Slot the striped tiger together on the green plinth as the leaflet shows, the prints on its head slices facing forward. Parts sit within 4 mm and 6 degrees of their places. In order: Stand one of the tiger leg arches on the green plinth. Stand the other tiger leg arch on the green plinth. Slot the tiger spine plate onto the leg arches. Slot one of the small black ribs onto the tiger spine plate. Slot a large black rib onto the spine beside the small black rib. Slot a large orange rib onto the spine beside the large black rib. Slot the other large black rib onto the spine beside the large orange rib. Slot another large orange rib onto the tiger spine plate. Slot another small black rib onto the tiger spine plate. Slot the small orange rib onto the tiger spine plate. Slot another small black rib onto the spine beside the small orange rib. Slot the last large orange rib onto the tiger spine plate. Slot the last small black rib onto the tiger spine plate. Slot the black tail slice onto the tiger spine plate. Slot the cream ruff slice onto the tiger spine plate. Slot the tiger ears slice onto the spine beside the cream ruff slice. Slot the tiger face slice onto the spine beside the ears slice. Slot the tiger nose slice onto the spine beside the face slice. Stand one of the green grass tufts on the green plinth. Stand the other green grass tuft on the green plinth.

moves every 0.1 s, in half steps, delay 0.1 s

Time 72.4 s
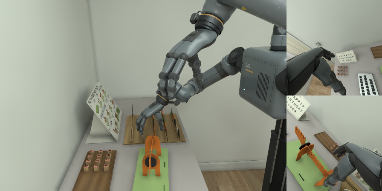C520 R504627482499600501404500474085t517496624i528597625m506598625r483597621e573600565 L524541377500600500585500553096t517513622i529394623m506393625r482393621e619527353

R503502585500464500500
R503502585499462498500
R505504585499462498500
R504504583500464500500
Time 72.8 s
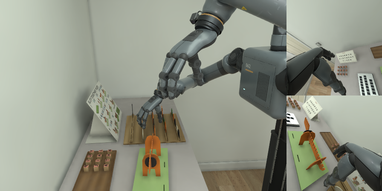C520 R505628501500600500415500448085t517496624i528597625m506598625r483597621e584592582 L524541378500600500585500553096t517513622i529394623m506393625r482393621e619526353

R503502585500464500500
R503502585500464500500
R503504585502464499500
R504504583501464497500
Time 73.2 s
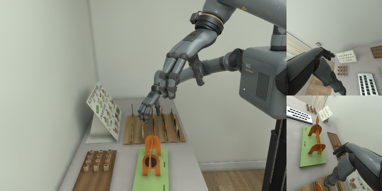C520 R505628519499600500432499426085t517496624i528597625m506598625r483597621e593580592 L524541378500600500585500553096t517513622i529394623m506393625r482393621e619526353

R505504585499462498500
R505508585499462498500
R504512583500462500500
R503518581500462500500
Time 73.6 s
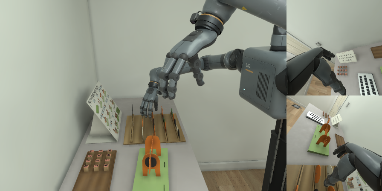C520 R506630538500600499455499410085t517496624i528597625m506598625r483597621e596575595 L524541377500600500585500553096t517513622i529394623m506393625r482393621e619526353

R503526579502462499500
R502542571502466499500
R502560558502472499500
R502562539500480500500
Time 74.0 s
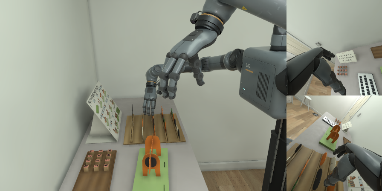C520 R507636555500600499481499402085t517496624i528597625m506598625r483597621e594578594 L524541378500600500585500553096t517513622i529394623m506393625r482393621e619526353

R502550518500490500500
R499530504e492506494
R500512500502500499500
hold
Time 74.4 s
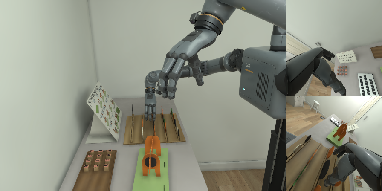C520 R507647560500600498491498400085t517496624i528597625m506598625r483597621e592582591 L524541378500600500585500553096t517513622i529394623m506393625r482393621e619526353

hold
hold
hold
R500514500t500501500r500498500
R499528498t500506501i500497501m500498500
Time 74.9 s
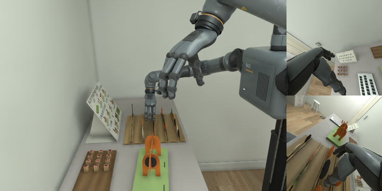C520 R507647560500600499491499400085t517496624i528597625m506598625r483597621e592582591 L524541378500600500585500553096t517513622i529394623m506393625r482393621e619526353

R499534498503500501500t500500499i500499500
R497534499t500502500i500498500m500499500
R500534500t500512501i500493500m500497500
R500534500t500501500i500501500m500499500
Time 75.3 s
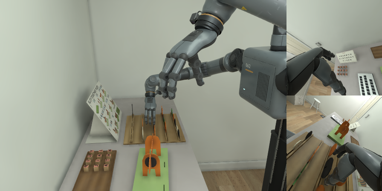C520 R507654560500600500491500400081t517498624i528595625m506596625r483596621e591585590 L524541378500600500585500553096t517513622i529394623m506393625r482393621e619526353

R500530500t500508501i500497501m500497500
R500526500t500493499i500503500m500501500
R500516500i500502499
Rt501493499
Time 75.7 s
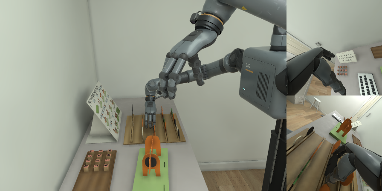C520 R507660560500600500491500400074t516503625i528593626m506594625r483596621e590588588 L524541378500600500585500553096t517513622i529394623m506393625r482393621e619526353

Rt501500500i500502500m500499500
Rt500506501i500498501m500498500
Rt499500500i500499500m500500499
Rt500502500i500496500m500499500
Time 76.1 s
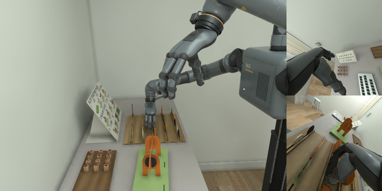C520 R507661560500600500491500400078t517500624i528596625m506594625r483596621e590588588 L524541378500600500585500553096t517513622i529394623m506393625r482393621e619526353

Rt500506500i500495500m500499500
Rt500498499i500501499m500501500
hold
Rt500495499i500503500
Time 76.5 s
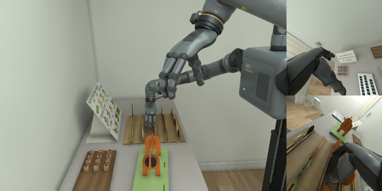C520 R507661560500600500491500400074t517502624i528593625m506594625r483596621e590588588 L524541378500600500585500553096t517513622i529394623m506393625r482393621e619526353

hold
Rt500499500
hold
hold
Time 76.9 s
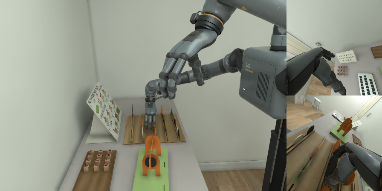C520 R507661560500600500491500400081t517498623i528596625m506595624r483596621e590588588 L524541378500600500585500553096t517513622i529394623m506393625r482393621e619526353

Rt500504500i500497500m500496500r500496500
Rt500506500i500496500m500495500r501495500
Ri500496500m500495500r501495500
Rt500505500i500496500m500495500r500495500
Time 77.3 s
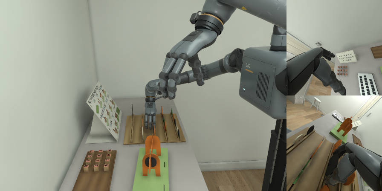C520 R507661560500600500491500400075t517501624i528593625m506592624r483592621e590588588 L524541378500600500585500553096t517513622i529394623m506393625r482393621e619526353

Rt500502500i500499500m500499500r500495500
Rt500503500m500501500
hold
Rt500503500i500497500m500499500r500498500
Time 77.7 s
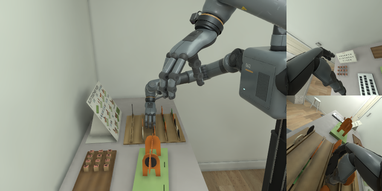C520 R507661560500600500491500400071t516503623i528593625m506589624r484587621e590588588 L524541378500600500585500553096t517513622i529394623m506393625r482393621e619526353

hold
hold
hold
R500484500
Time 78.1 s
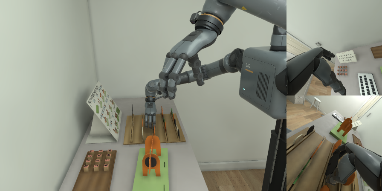C520 R507661560500600500491500400070t516503623i528592624m506588624r484585621e590588588 L524541378500600500585500553096t517513622i529394623m506393625r482393621e619526353

R500464500
R502438499
R501416497
R500402494499508498500e512452523
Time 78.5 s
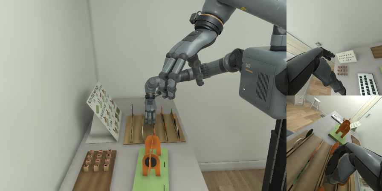C520 R507653560500600500491500400070t516503623i528592624m506588624r484585621e591585590 L524541378500600500585500553096t517513622i529394623m506393625r482393621e619526353

R498398488499518498500
R492404475500528500500
R490416463498534501500
R486432450498536501500
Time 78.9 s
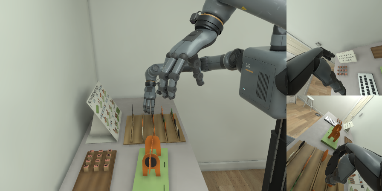C520 R506632557500600501478501402070t516503623i528592624m506588624r484585621e595575595 L524541378500600500585500553096t517513622i529394623m506393625r482393621e619526353

R479446437500536500500
R475460424500538500500
R473474418498538501500
R475488416498538501500t501503500
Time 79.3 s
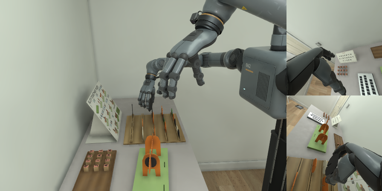C520 R502620544500600501452501412070t516503623i528592624m506588624r484585621e594570596 L524541378500600500585500553096t517513622i529394623m506393625r482393621e619526353

R474496414498538501500
R478498413500536500500
R482500411500536500500
R486502412498538501500
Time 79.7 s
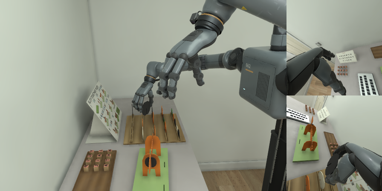C520 R496618525501600501430501429070t517504623i528592624m506588624r484585621e587574592 L524541378500600500585500553096t517513622i529394623m506393625r482393621e619526353

R490502411498538501500
R495500409501536502500
R498500410501538502500
R502500411500538500500
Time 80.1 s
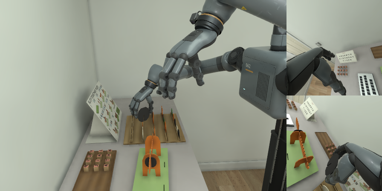C520 R494618506501600501413501451070t517504623i528592624m506588624r484585621e577582583 L524541378500600500585500553096t517513622i529394623m506393625r482393621e619526353

R509500411500538500500
R513500412500536500500
R518502412500536500500
R519502412501536502500e458518417
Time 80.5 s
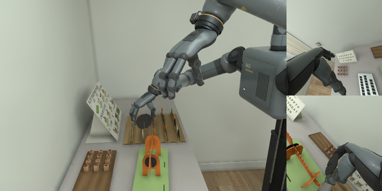C520 R496618487501600501403501477070t517504623i528592624m506588624r484585621e567590568 L524541377500600500585500553096t517513622i529394623m506393625r482393621e619526353

R520504413501538502500e463512413
R522510413500538500500e469512405
R522518413500534500500
R518532427500526500500
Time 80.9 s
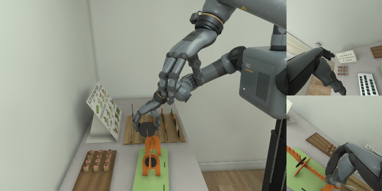C520 R500619467500600501400500506070t517504623i528592624m506588624r484585621e559593548 L524541378500600500585500553096t517513622i529394623m506393625r482393621e619526353

R515544443500516500500
R508540468500508500500
R503528491
R501516502
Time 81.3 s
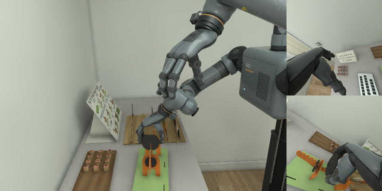C520 R503627454501600501402500520070t517504623i528592624m506588624r484585621e558596534 L524541377500600500585500553096t517513622i529394623m506393625r482393621e619526353

hold
hold
hold
hold
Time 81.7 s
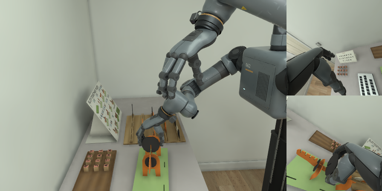C520 R503629455501600501402500520070t517504623i528592624m506588624r484585621e559597534 L524541378500600500585500553096t517513622i529394623m506393625r482393621e619526353

hold
hold
R501504502496500501500
R501510502494500502500
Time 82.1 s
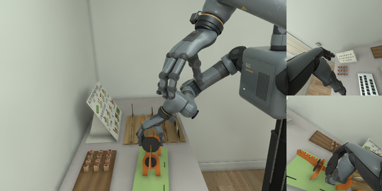C520 R503629455500600501402500519070t517504623i528592624m506588624r484585621e559597534 L524541378500600500585500553096t517513622i529394623m506393625r482393621e619526353

R501516502
R500518500
R500518500
R502520499
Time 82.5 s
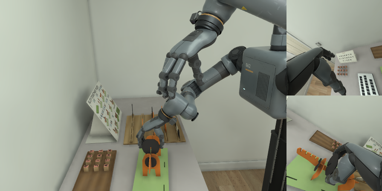C520 R503632455500600499402500520070t517504623i528592624m506588624r484585621e560599536 L524541378500600500585500553096t517513622i529394623m506393625r482393621e619526353

R502520499
R500518500
R501518502e499500504
R501520502
